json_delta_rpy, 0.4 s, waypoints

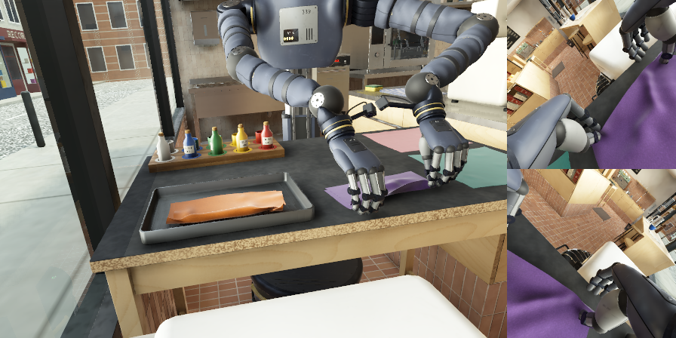R 659 129 17, 5 2 -100, 86 51 5, 35, tips 15 21 125, 21 71 125, 4 71 125, -13 72 122, -28 74 110. L 562 295 23, 6 2 -100, -99 -15 -6, 0, tips 15 -37 125, 22 -51 126, 4 -50 126, -12 -47 122, -27 -49 109. Base. Camera 1254 11 311, -93 -16 -34, -15 99 -7

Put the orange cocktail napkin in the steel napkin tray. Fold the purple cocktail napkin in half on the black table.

{"right": {"position": {"x": 3.1, "y": 1.2, "z": -2.2}, "rotation": {"roll": -0.2, "pitch": 0.6, "yaw": 0.0}, "grip": 0.33, "thumb": {"thumb_x": -1.0, "thumb_y": 4.0, "thumb_z": -1.0}, "index": {"index_x": 0.0, "index_y": 0.1, "index_z": 0.0}, "middle": {"middle_x": 0.0, "middle_y": 0.1, "middle_z": 0.0}, "ring": {"ring_x": 0.0, "ring_y": 0.1, "ring_z": 0.0}, "little": {"little_x": 0.1, "little_y": 0.2, "little_z": 0.0}}, "left": {"position": {"x": 0.4, "y": 0.0, "z": -0.4}, "rotation": {"roll": 0.0, "pitch": 0.1, "yaw": -0.5}, "thumb": {"thumb_x": 1.4, "thumb_y": -13.4, "thumb_z": -4.0}, "index": {"index_x": -1.2, "index_y": 8.6, "index_z": -2.9}, "middle": {"middle_x": -0.1, "middle_y": 3.7, "middle_z": -1.7}, "ring": {"ring_x": 0.0, "ring_y": -0.9, "ring_z": -0.1}, "little": {"little_x": 0.1, "little_y": 0.0, "little_z": 0.0}}}
